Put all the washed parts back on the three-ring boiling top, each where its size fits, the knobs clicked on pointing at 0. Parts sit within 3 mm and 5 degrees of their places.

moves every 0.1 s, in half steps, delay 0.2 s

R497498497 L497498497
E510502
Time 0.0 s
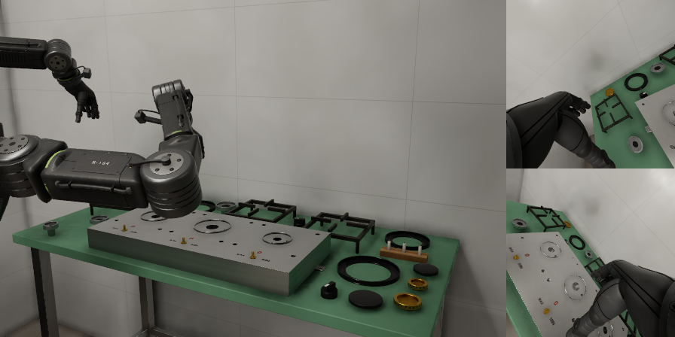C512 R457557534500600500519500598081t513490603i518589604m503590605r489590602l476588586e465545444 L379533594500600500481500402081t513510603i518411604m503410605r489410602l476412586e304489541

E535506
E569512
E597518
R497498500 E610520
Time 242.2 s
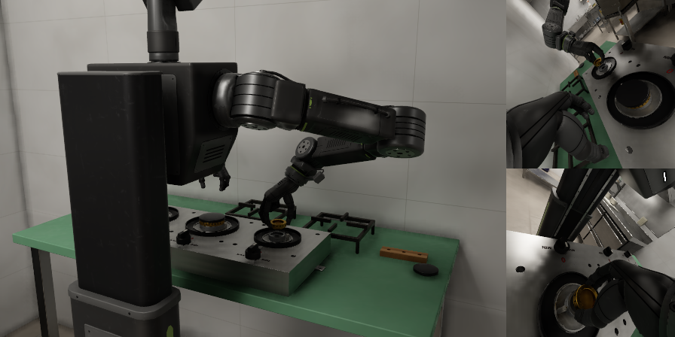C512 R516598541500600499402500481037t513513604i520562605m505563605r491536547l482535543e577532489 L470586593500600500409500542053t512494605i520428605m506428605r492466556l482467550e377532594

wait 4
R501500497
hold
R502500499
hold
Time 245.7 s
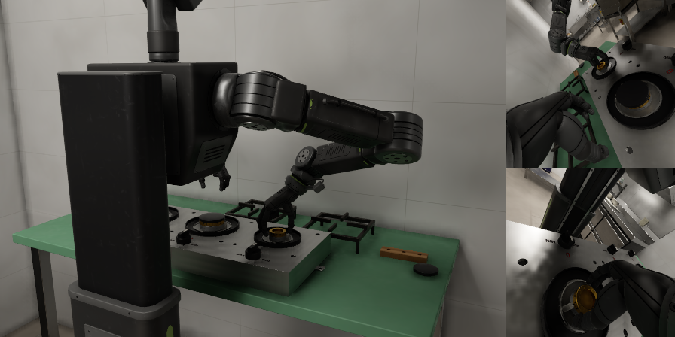C512 R516603540500600500402499480053t512506605i520570605m505571605r492535549l482534544e576534490 L470586593500600500409500542053t512494605i520428605m506428605r492466556l482467550e377532594

R499482498t500493500i500508500m500508500r500500502l501500501 L520506495500492500500i500496500m500496500
R503464498500504500500t500490500i500510500m500511500l501500501 L542514492500484500500t500503500m500497500
R524452493500512500500i500508500m500508500 L572526489500472500500
R548450486500520500500r500500502l500500501 L600534486500462500500
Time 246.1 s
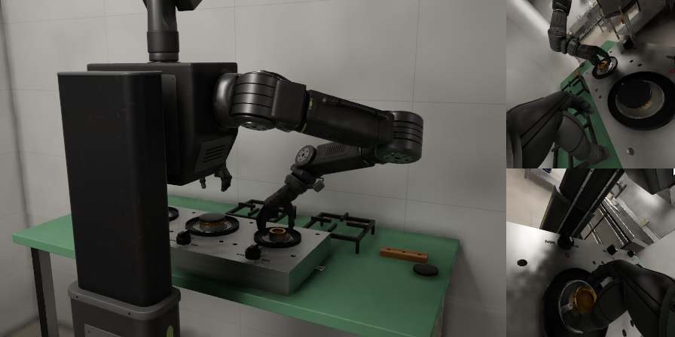C512 R516602540500600500402499480062t513502605i520577605m506576605r492534553l482533547e577534490 L472587593500600500408500540058t512496605i520425605m506425605r492466556l482467550e378533594

R581466476500530500500l500500501 L622540483502456499500
R608486470500536500500l500500501e510464409 L634544481502450499500
R623506466500540500500l500500501 L639546480501448497500
R630518465500542500500l500500501 L640546479501446497500
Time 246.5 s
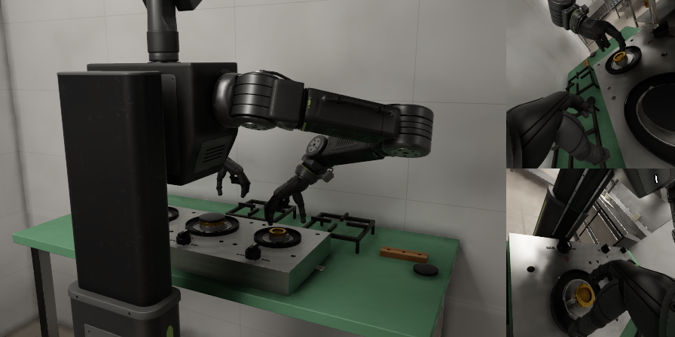C512 R524595539500600500400499492074t513496605i520582605m506582605r492534555l482533549e579530482 L487592592499600500402499521059t512497605i520425605m506425605r492466556l482467550e389538597

R631524464499542498500 L641548481501446497500
R631526464499544498500r500499500 L639548480501446497500
R631526464499544498500 L628550482501450497500
R631528464499544498500 L613548484502454496500
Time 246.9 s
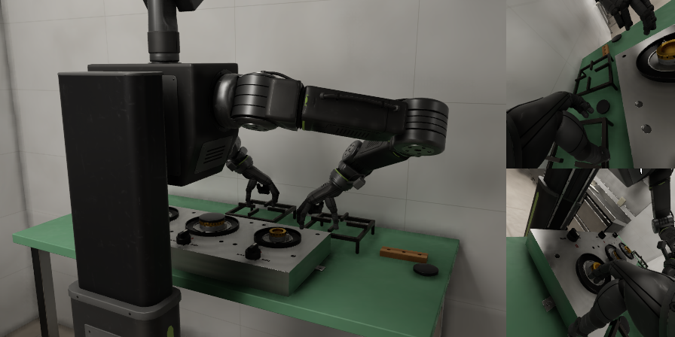C512 R545598534499600500401499515074t513496605i520582605m506582605r492534555l482533550e579525468 L509600589499600499400499492059t512497605i520425605m506425605r492466556l482467550e410547597

R631526464499542498500 L584546486503462498500
R630526465501542497500 L557540490503472498500
R630526465501542497500 L529528495
R631526466501542497500
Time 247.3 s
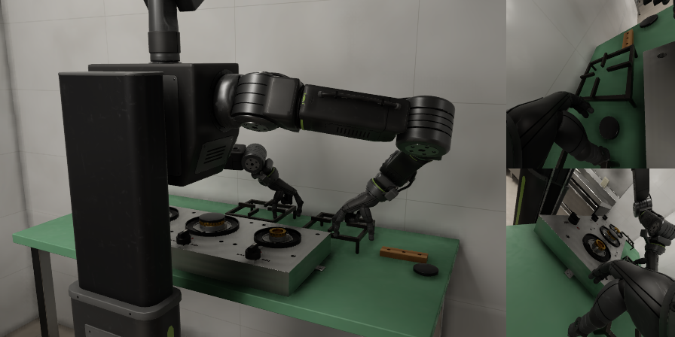C512 R567602529499600499407499538074t513496605i520582605m506582605r492533555l482533550e578524459 L527608587500600500405500469059t512497605i520425605m506425605r492466556l482467550e428556590

R631526466499542498500
R628526466499542498500e504512519 L499500498500498500500
R618524469499540498500e503514526 Le504494502
R604522472501536497500
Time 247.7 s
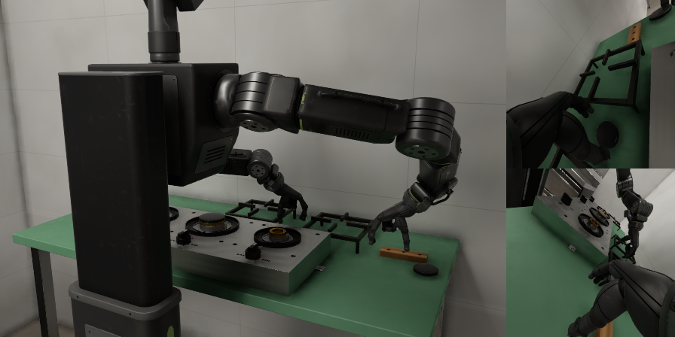C512 R588607524499600500419499558074t513496605i520582605m506582605r492533555l482533550e577525458 L530611587500600501407500464059t512497605i520425605m506425605r492466556l482467550e433558586

R580516479501528497500
R558512485501520497500
R532506491499512498500
hold
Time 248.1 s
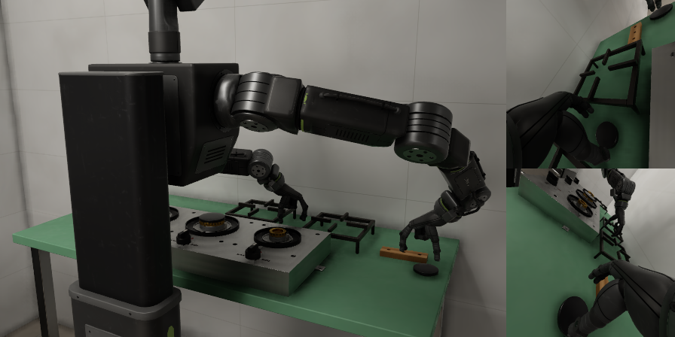C512 R605610520499600500431499573074t513496605i520582605m506582605r492533555l482533550e578527461 L530611587500600500407500464059t512497605i520425605m506425605r492466556l482467550e433558587

R503498498
hold
hold
hold
hold
